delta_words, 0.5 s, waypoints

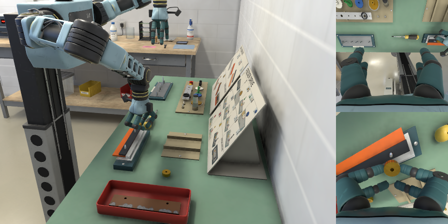R -100 513 959, 0 100 0, 59 0 81, 22, tips 19 -19 108, 19 19 109, -19 12 106, -19 -14 106. L -34 222 1275, 0 100 0, -18 0 -98, 112, tips 19 66 131, 19 -66 131, -19 -66 131, -19 66 131. Base. Camera 577, 0 41 91, 100 0 0

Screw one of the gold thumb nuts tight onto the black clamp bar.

R left 14 down 6 away 7 tipaway 0 close 15t500504498i500495497m500500500r500500500 L right 0 B500500500
